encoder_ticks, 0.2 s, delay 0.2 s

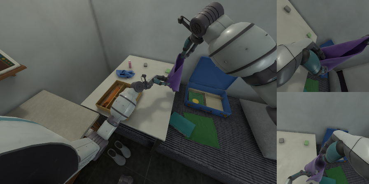R joints 94 26 -59 98 40 -98 84, 825 -28 396, 12 23 -97, 90 -44 1, 0, tips 20 46 154, 29 62 155, 5 60 154. L joints 33 12 -11 101 61 -42 55, 761 18 195, 18 -98 -6, -96 -19 20, 32, tips 22 -32 153, 30 -84 155, 6 -84 154. Torso joints 503. Base. Head 22 49. Camera 173 29 690, 61 25 -75, 37 -93 0
3113,2347,1377,3159,2498,931,3006,0,20,46,154,29,62,155,5,60,154,2423,2189,1921,3198,2738,1570,2677,32,22,-32,153,30,-84,155,6,-84,154,503,0,0,2048,2298,2602

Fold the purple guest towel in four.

3113,2347,1377,3158,2498,930,3006,0,25,79,140,29,41,145,7,52,150,2424,2189,1921,3198,2738,1570,2677,23,22,-36,153,30,-78,155,6,-79,154,503,0,0,2048,2298,2601
